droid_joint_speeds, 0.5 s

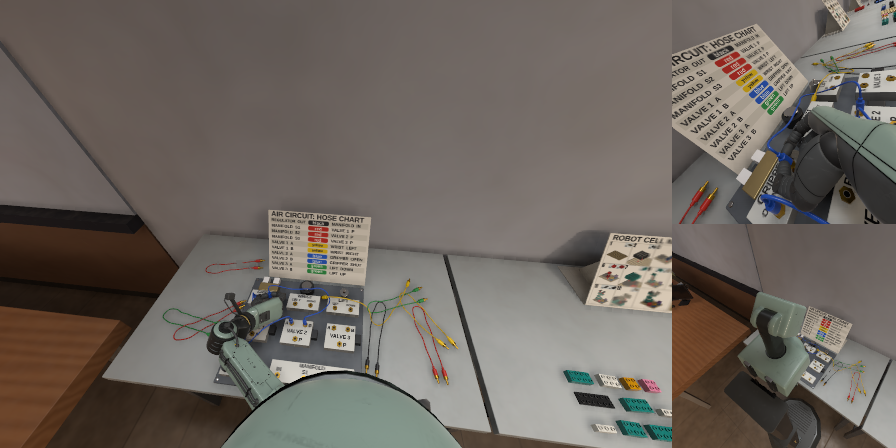R joints -52 7 85 -55 -81 155, 560 284 58, 76 27 -59, 23 -96 -16, 0, tips 22 42 128, 25 67 130, 8 54 76, -13 51 68. Torso joints 755. Base. Head 3 44. Camera 112 4 889, 72 4 -70, 5 -100 0

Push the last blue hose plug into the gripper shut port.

[-0.02, -0.03, 0.03, 0.00, -0.02, 0.01, 1.00, -0.003, -0.019, 0.012, -0.004, 0.019, 0.015, 0.000, 0.001, -0.002, 0.000, 0.000, 0.000, 0.000, 0.000, 0.000, 0.000, 0.00, 0.00]
